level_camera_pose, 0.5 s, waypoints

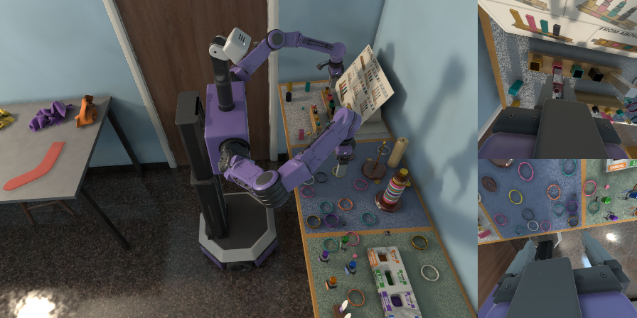R 285 949 751, 0 100 0, 4 0 -100, 94. L 419 1130 1443, 0 100 0, 2 0 -100, 20. Base. Camera 1263, -7 77 64, 100 9 0
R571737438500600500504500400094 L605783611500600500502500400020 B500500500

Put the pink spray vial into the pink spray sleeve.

L605795611499600500502500400016
